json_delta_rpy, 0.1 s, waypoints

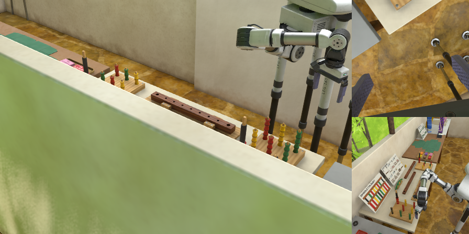R 419 377 267, 0 0 -100, 0 -100 0, 110. Base. Camera 1684 1278 1139, -44 -70 -57, -85 53 0

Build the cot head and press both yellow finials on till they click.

{"arm": {"position": {"x": 0.1, "y": 0.0, "z": 28.3}}}
